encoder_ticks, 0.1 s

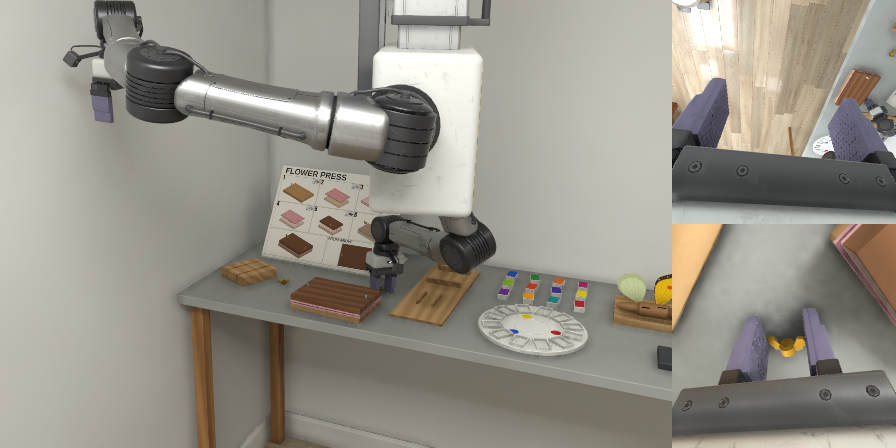R joints -27 -2 52 105 24 -86 5, 94 -494 15, 6 4 -100, 83 55 7, 34. L joints 99 7 -79 67 -86 101 45, 595 -17 560, 4 -6 -100, -27 -96 5, 94. Torso joints 682. Base. Camera -1 1304 774, 12 -95 -30, -99 -13 1
1741,2022,2643,3245,2321,1069,2107,34,3179,2133,1151,2810,1068,3195,2560,94,682,0,0,2048

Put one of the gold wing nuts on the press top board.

1745,2018,2650,3252,2319,1060,2102,32,3179,2133,1151,2809,1068,3195,2560,94,681,0,0,2048
